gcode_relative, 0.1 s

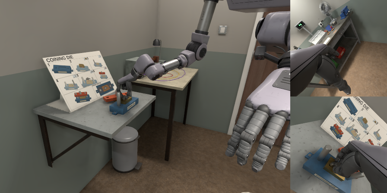R 435 -413 69, 3 -3 -100, 54 -84 4, 15, tips 15 30 124, 22 60 125, 5 61 125, -12 43 56, -28 40 51. L 550 274 233, 0 0 -100, -100 0 0, 96, tips 15 12 123, 26 -105 124, 5 -106 125, -16 -106 122, -40 -102 103. Base. Camera 871 368 417, -56 -75 -36, -81 58 4

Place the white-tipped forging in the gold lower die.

T1 G91 G1 X-0.3 Y0.0 Z-0.4 A0.0 B0.0 C0.0 S1.7
T1 M100 (thumb) -0.4 -5.6 1.5
T1 M100 (index) 0.0 2.1 0.2
T1 M100 (middle) 0.0 3.4 1.4
